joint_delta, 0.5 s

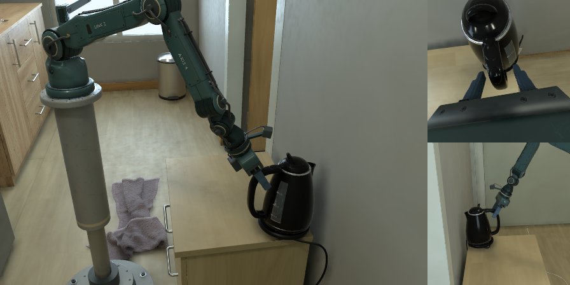R joints 38 65 91 -21 0 141, 520 -278 182, 53 5 -85, 10 -99 0, 60. Camera 232 -1162 793, 15 87 -48, 99 -17 1

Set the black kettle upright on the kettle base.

R617381702377410358545
